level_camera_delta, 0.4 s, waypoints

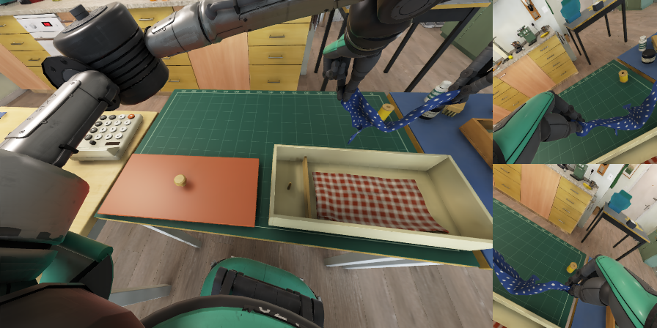R 402 220 289, -14 99 2, 13 0 99, 0, tips 15 49 124, 26 52 126, 2 47 125, -10 43 56, -22 42 51. L 198 219 316, 14 99 -2, -14 0 -99, 0, tips 16 -45 125, 26 -50 126, 5 -48 126, -10 -43 56, -22 -42 51. Base. Camera 422, -6 83 56, 100 7 0

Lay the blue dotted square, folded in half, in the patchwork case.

R483569387482498485500t501518492i494486495m503491495r500500500l500500500 L485570386486500519500t502477490i495512495m500511494r500500500l501500500 B500500500
